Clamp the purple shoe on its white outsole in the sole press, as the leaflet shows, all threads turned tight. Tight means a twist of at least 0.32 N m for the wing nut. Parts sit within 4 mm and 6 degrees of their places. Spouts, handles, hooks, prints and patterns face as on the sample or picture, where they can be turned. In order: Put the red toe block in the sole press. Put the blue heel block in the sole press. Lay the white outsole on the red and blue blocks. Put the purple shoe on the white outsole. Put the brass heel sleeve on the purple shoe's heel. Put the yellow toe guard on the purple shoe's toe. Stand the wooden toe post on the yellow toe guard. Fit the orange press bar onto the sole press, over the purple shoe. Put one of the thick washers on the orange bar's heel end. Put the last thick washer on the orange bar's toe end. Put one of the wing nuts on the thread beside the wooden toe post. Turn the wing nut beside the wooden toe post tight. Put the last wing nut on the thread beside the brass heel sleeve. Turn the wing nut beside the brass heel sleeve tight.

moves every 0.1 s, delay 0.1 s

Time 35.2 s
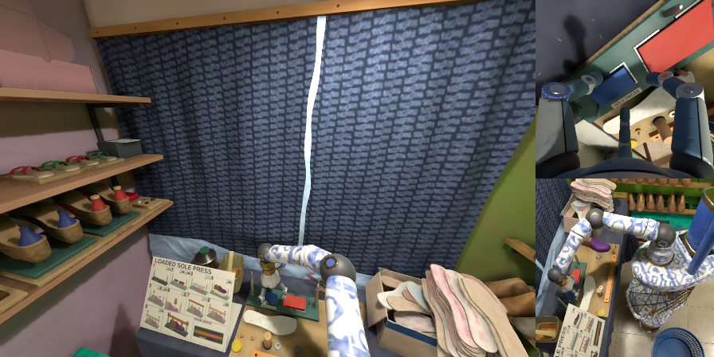C521 R505697398513599499520496402075t500454647i539522646m461523647e549603346 E487521

R487497457502523505500
R486503458501523505500e511486492
R488508464501523505500e508493495
R492513474501521504500
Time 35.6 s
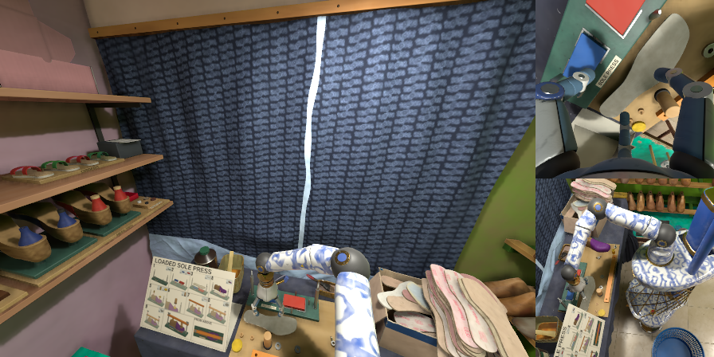C521 R499696382507600501489502401092t500446647i547527646m453527647e554594342 E487521

R496514485500517504500
R498510493500510503500
hold
hold
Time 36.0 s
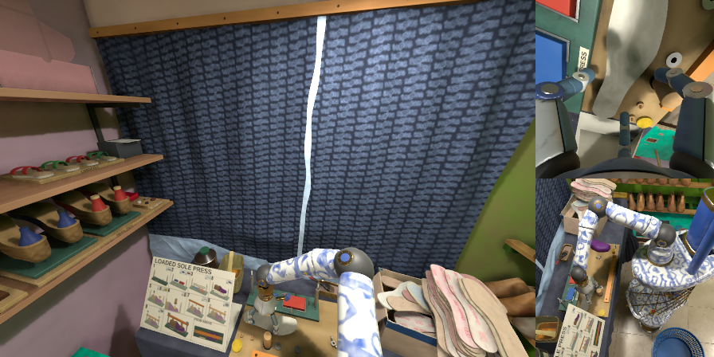C521 R497701374501600502465502406093t500446647i547527646m453527647e556593341 E487521

hold
R499505500t500503500i496498500m504498500
R499510500500499499500t500512499i485492499m515492499
R499513500t500505500i494497500m505497500
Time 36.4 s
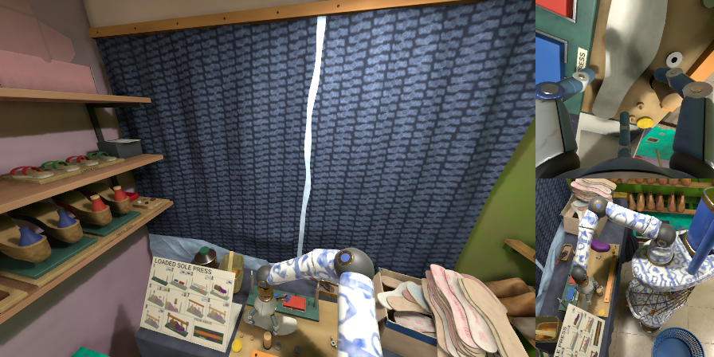C521 R497702374501600501464502407092t500446647i547527646m453527647e556594341 E487521

R500513501t500499500i502501500m498501500
R500511501
R500508500
Ri502501500
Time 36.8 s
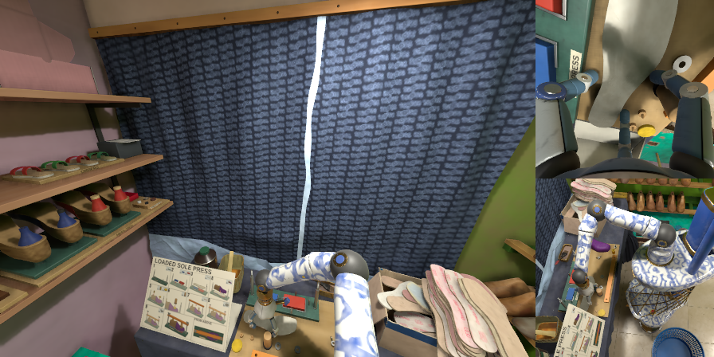C521 R497707374502600501465502406083t500449646i543524646m457525646e554597343 E487521

R500501500
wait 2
Rt500503500i497499500m502498500
Rt500509500i492496500m507496500
Rt500512500i489494500m510494500
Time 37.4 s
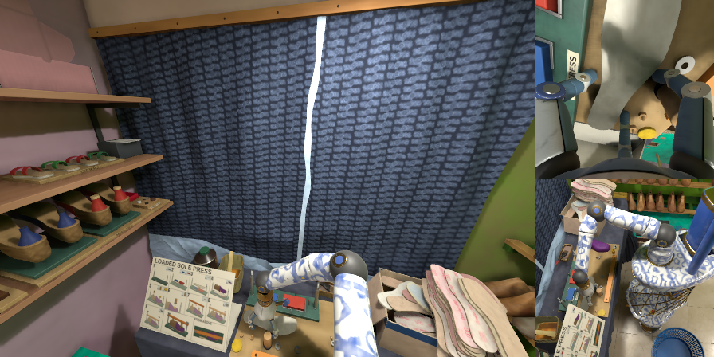C521 R497708374501600501465502406086t500449646i544525646m456526646e554598343 E487521

Rt500503500i496498500m504497500
Rt500503499i495497499m506496499
hold
Rt500506499i495496499m507496499
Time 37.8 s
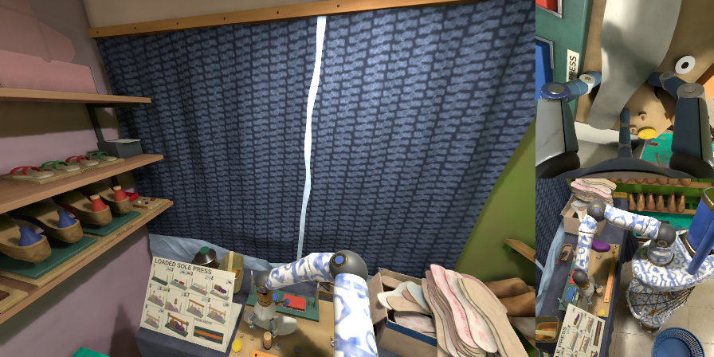C521 R497708374501600501465502406074t500455647i538523646m461523646e554597343 E487521

hold
hold
hold
R501492500
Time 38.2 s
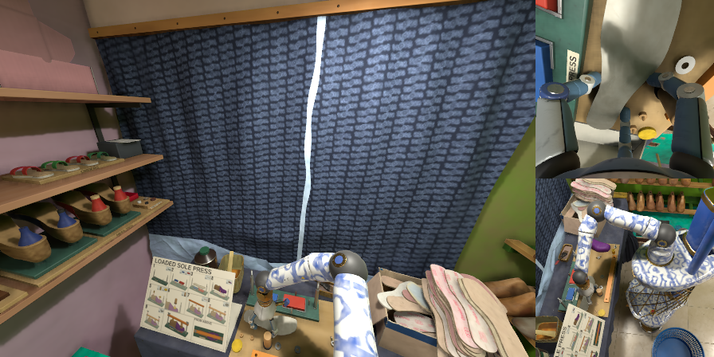C521 R497708374502600502465502406070t500455646i536522646m464522646e554598343 E487521

R501482500
R500471500
R500463501e507481490
R503456504499500500500
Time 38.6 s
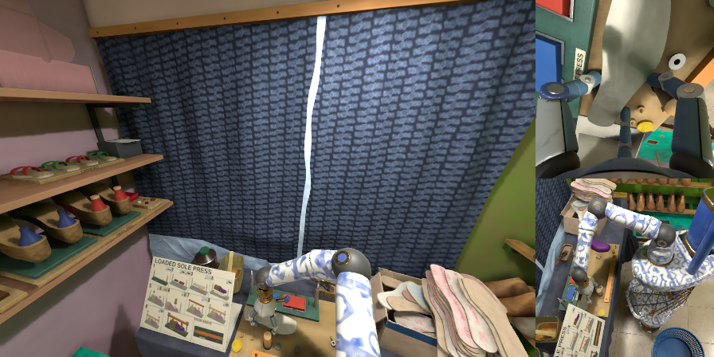C521 R497702374502600502465502406069t500455646i536522646m465522646e555593341 E487521

R506453508
R512456517
R519464526
R525481535
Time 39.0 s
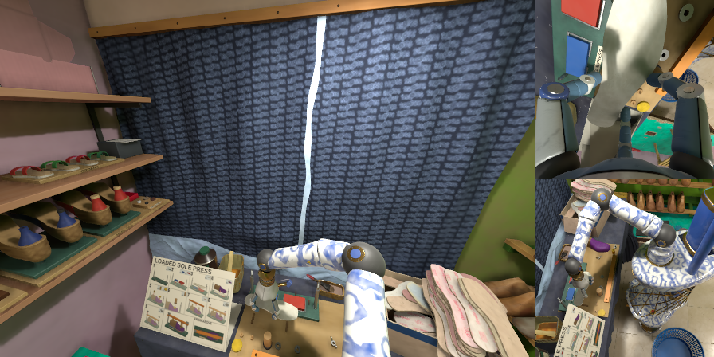C521 R500683378502600501465502406069t500455646i536522646m465522646e559584336 E487521

R528499537
R524515533
R518525523501501500500e504524509
R509527513
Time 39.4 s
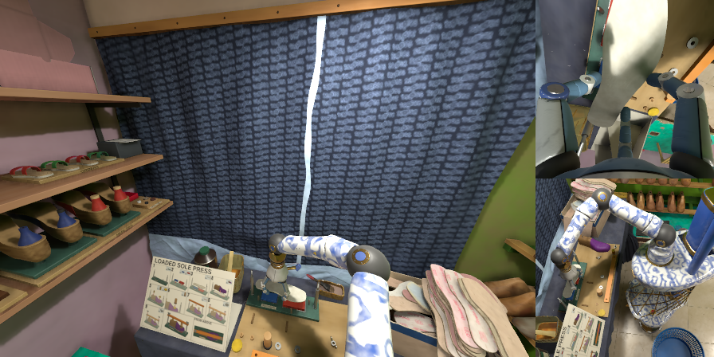C521 R510680392502600500465500406069t500455646i536522646m465522646e561588337 E487521

R504524505
R500514501
hold
hold
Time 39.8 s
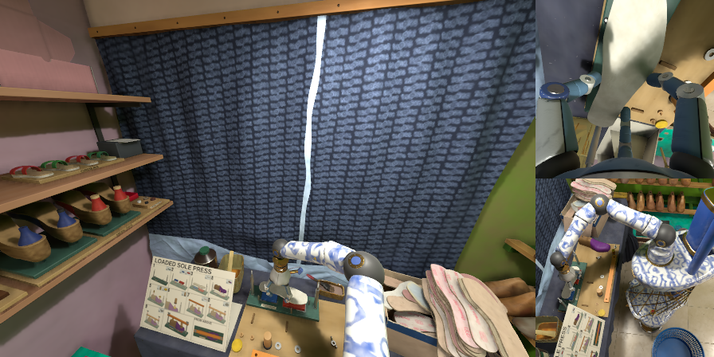C521 R513689396502600501464501407069t500455646i536522646m465522646e562595339 E487521

hold
R501505499500499500500
R501511499
R501516499500499500500
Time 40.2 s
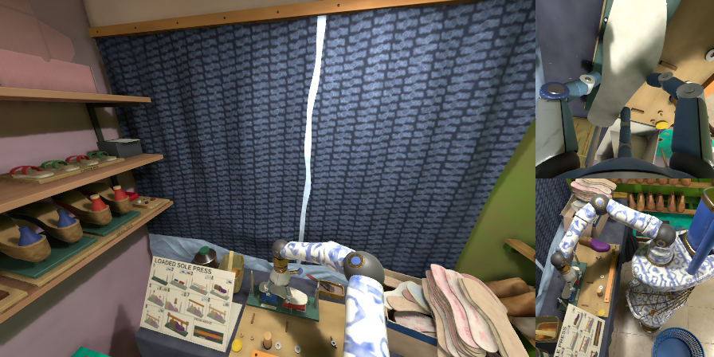C521 R513690395502600501465501406069t500455646i536522646m465522646e562595339 E487521

R501518499
R501518499
R500516500
R500512500
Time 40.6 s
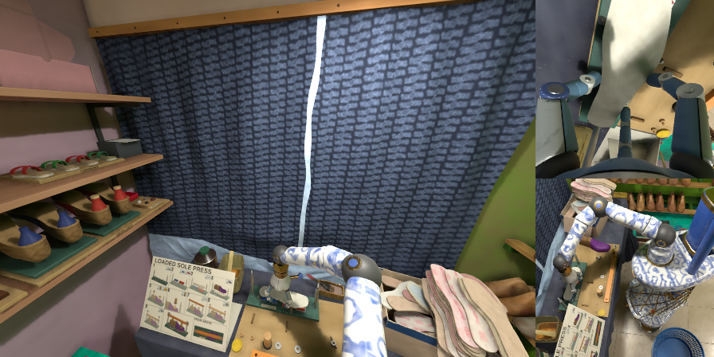C521 R513698395501600501466501406069t500455646i536522646m465522646e561599341 E487521

R500509500
hold
R501501499
hold
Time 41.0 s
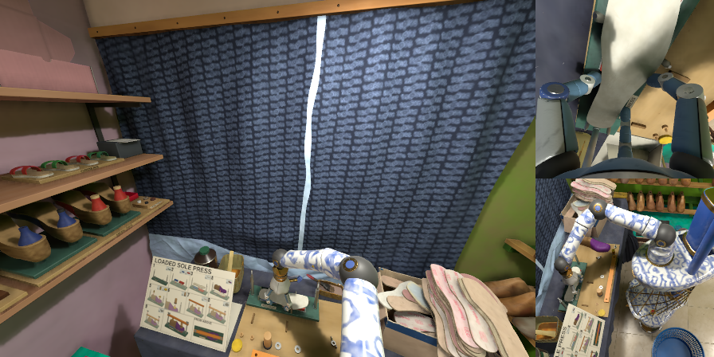C521 R513702395502600501466501406069t500455646i535523646m465522646e561601342 E487521

hold
Rt500505500m502497500
R501500500500500500500t500502500i500498500m499499500
Rt500497501i505501501m494502501
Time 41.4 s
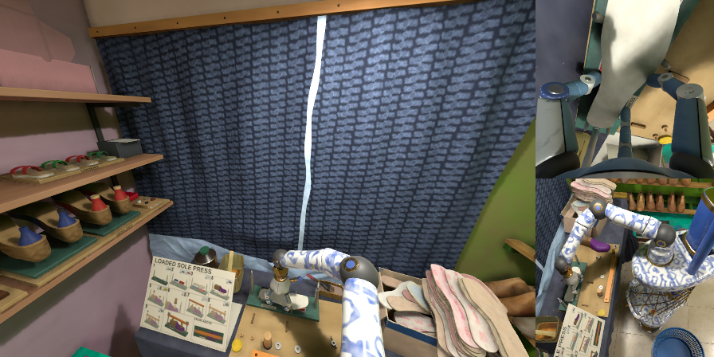C521 R513702395502600501466501406069t500455646i535523646m465522646e561601342 E487521

Rt500494500i509503500m491503500
Rt500494500i509503500m491503500
Ri508502500
Ri503501500m498501500
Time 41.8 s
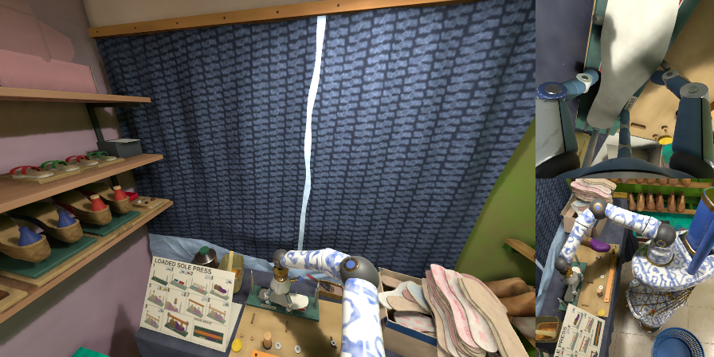C521 R513702395502600501466501406084t500450647i543525646m457525646e561601342 E487521

hold
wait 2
R499488500t500495500i504502500m495503500
R501477499500499500500t500494500i505503500m494504500
R508472495502493498500
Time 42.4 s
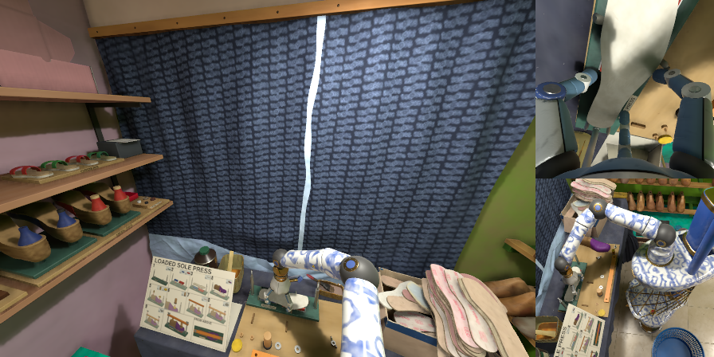C521 R513700395502600501466501406088t500448647i545526646m455526646e561600341 E487521

R516473489503488497500t500497500e515477485
R527479481503484496500e523477479
R536485475503481495500e527476474
R540489472503479494500e526476471
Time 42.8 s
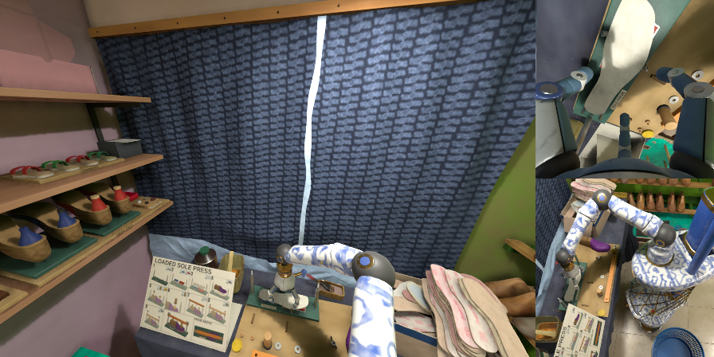C521 R520689391505600505481506402099t500443647i549529646m450529646e567590335 E487521

R542490470503478493500e525476468
R541491471503477492500e521476467
R542491471503476491500e518476466
R544491474502475490500e516478465
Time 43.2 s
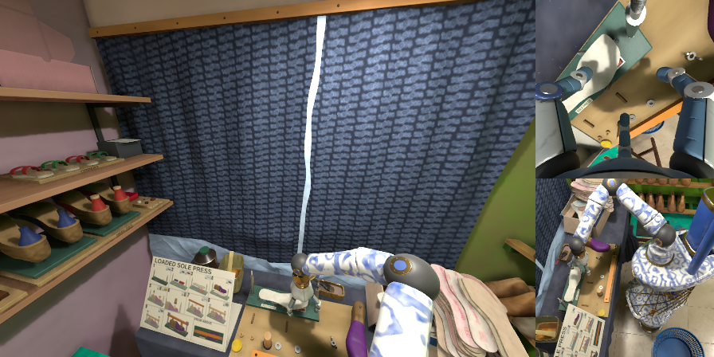C521 R538685379513598513514511402099t500442647i549529646m450529646e578580321 E487521

R545490478501475489500e513480466
R548490485501476488500e511483467
R549490493501476488500e509486470
R550491497500477488500e508489472
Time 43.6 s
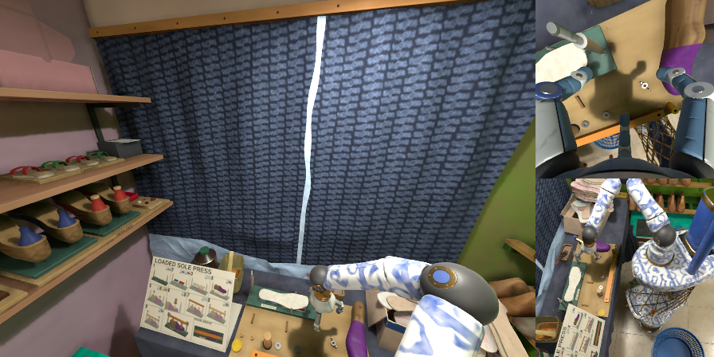C521 R557681370522595522550508414099t500442647i549529646m450529646e584571306 E487521

R551491498500478488500e507490474
R550491498500479488500e505491476
R548491498499480488500e504492478
R543493499499482488500e503495482
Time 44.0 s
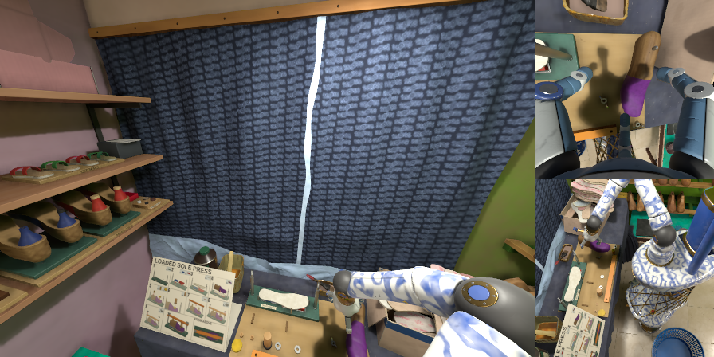C521 R579677369530591530576497435099t500442647i549529646m450529646e587567295 E487521

R535498499499484489500
R522508499499488492500
R510518499499492495500
R503523500500496497500
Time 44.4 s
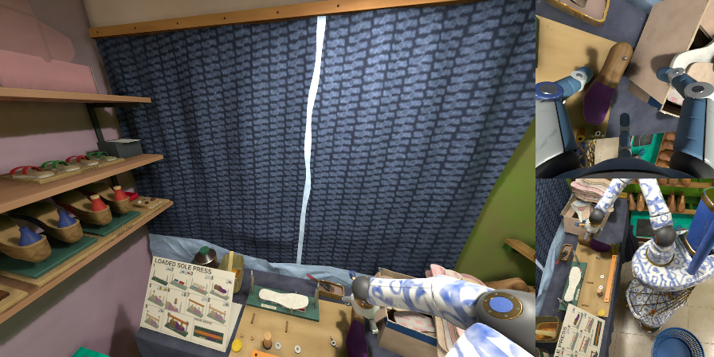C521 R594676368535587535587483455099t500442647i549529646m450529646e589566290 E487521

R500522500e513519508
R499513500e509513504
hold
hold
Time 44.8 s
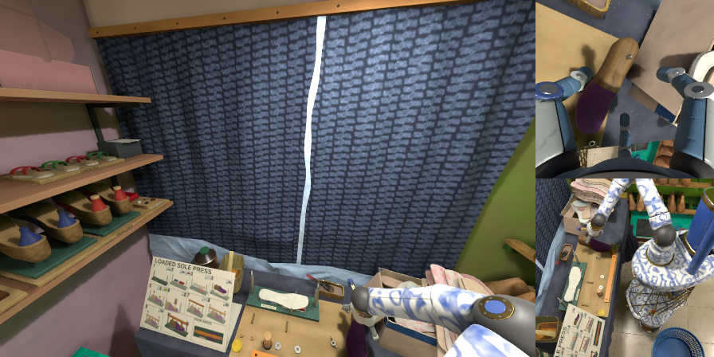C521 R595685368536586537589481458099t500442647i549529646m450529646e593573293 E487521

hold
R500509499t500503500i498499500m503498500
R500517499t500507500i493496500m507496500
R500523499t500503500i498499500m502499500
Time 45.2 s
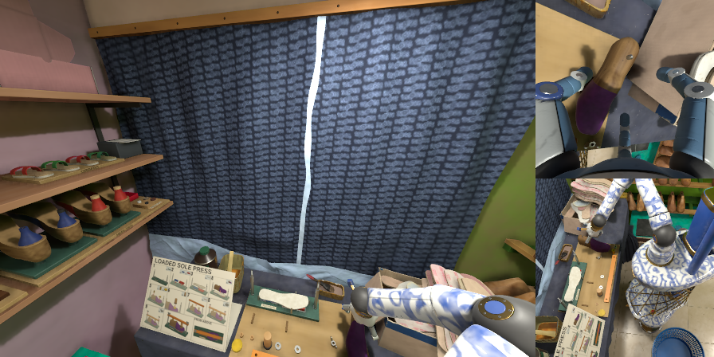C521 R595686368536586537589481458098t500443647i549529646m450529646e594574293 E487521

R500525499t500506500i492495500m508496500
R500525500t500498500i502501500m498501500e511524507
R500523500m498501500e510523506
R500518500e507519505
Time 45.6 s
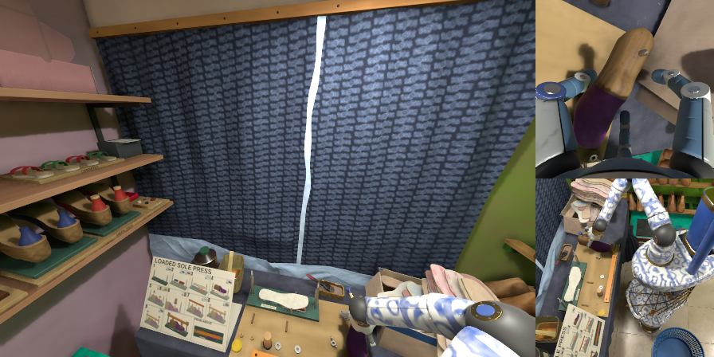C521 R595696368536586537588481458085t500448647i543525646m456525646e598583296 E487521

R500513499e505513503
R500507499e503507501
hold
hold
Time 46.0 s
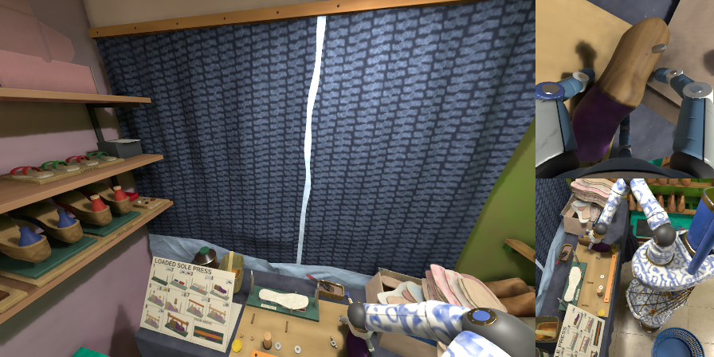C521 R595702368536586537588481458093t500445647i547527646m453527646e600589298 E487521

hold
Rt500506500i495497500m505497500
Rt500511500i490494500m510494500
Rt500512500i489494500m511494500
Rt500512500i490494500m510494500
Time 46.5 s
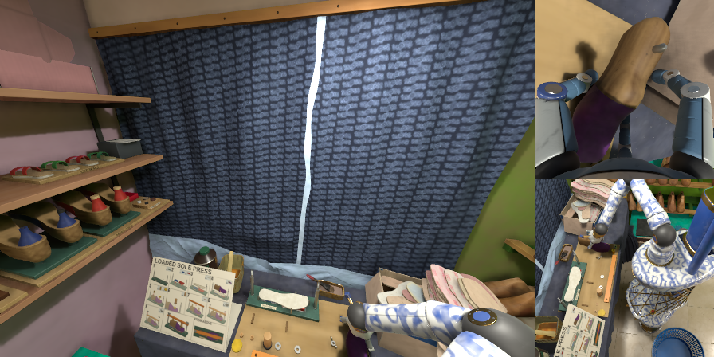C521 R595702368536586537588481458079t500453647i541524646m459524646e600589298 E487521

Rt500512500i490494500m510494500
Rt500501499i494496500m507495500
Rt500507498i492494498m508494498
Rt500515495i484489494m515489494
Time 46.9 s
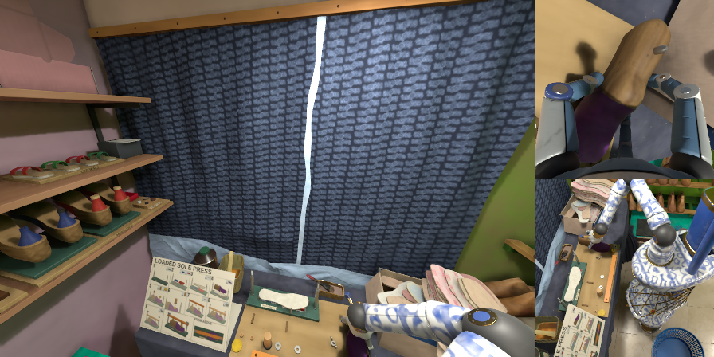C521 R595702368536586537589481458064t500457647i533521647m468521647e600589298 E487521

Rt500522494i478486491m521486491
hold
Rt500525493i484485493m514487494
Rt500525493i490485495m509489496
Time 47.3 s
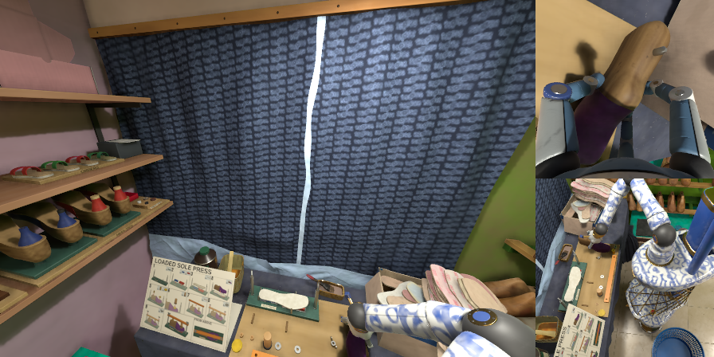C521 R595703368536586537589481458045t500460646i519518643m481516643e600589298 E487521

Rt500525493i492485495m507489496
Ri493484495m507488496
R500499500
hold
Ri493483495m506488496
hold
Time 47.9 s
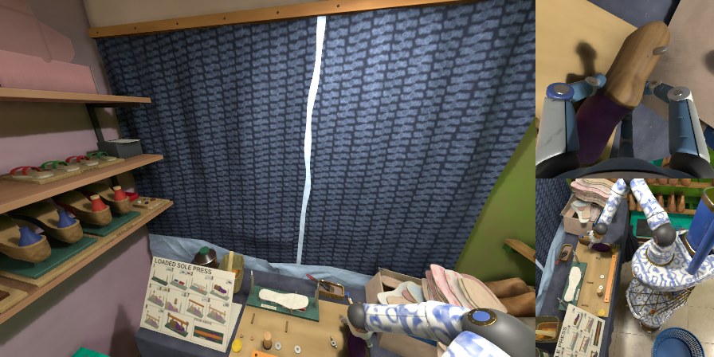C521 R595703368536586537588481458042t500462646i519517643m482515643e600589298 E487521

hold
hold
Rt500522493i493482494m505487496
R499498500
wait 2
Ri494483494m504488496
hold
